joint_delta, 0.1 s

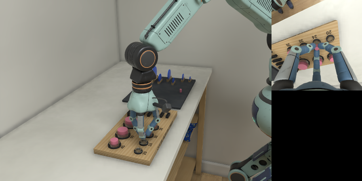R joints -45 43 82 -9 49 11, 389 418 61, 0 -1 -100, 76 65 0, 9, tips 0 -12 146, 11 6 147, -12 6 147. Torso joints 256. Base. Camera 122 1093 504, 36 -85 -38, -93 -38 -4

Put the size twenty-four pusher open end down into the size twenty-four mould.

R501501502501496499491t500502499i496498498m504498498 B500500500
